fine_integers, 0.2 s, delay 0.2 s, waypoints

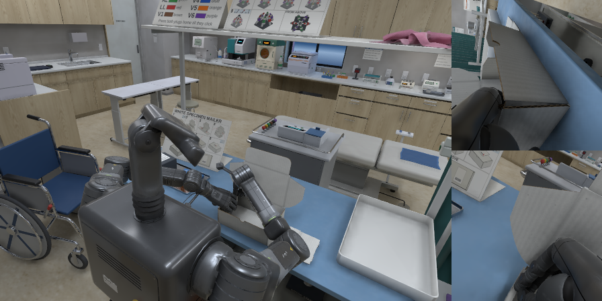R 551 104 95, 3 28 -96, 98 16 8, 0, tips 13 41 122, 22 49 125, 4 50 125, -12 51 121, -28 53 109. L 504 116 30, 60 1 -80, -5 100 -2, 21, tips 14 -29 124, 20 -65 125, 4 -65 125, -13 -66 122, -28 -67 109. Base. Camera -287 -373 788, 75 48 -45, 56 -83 4
55119,10434,9461,-19071,-22616,-3536,0,1316,4132,12235,2190,4889,12524,399,5028,12520,-1204,5066,12128,-2801,5296,10949,50363,11590,3046,-689,25009,-89,2108,1444,-2879,12432,2049,-6454,12509,427,-6519,12504,-1278,-6607,12184,-2811,-6748,10867,0,0,0

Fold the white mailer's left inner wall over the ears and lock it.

54824,10340,8021,-19133,-22619,-3268,0,1428,4183,12234,2183,4942,12541,410,4943,12467,-1204,5060,12130,-2789,5352,10947,50737,11627,3015,-705,25109,-69,1937,1503,-3128,12437,2099,-6366,12486,428,-6326,12503,-1277,-6311,12183,-2760,-6505,10917,12,-58,-3
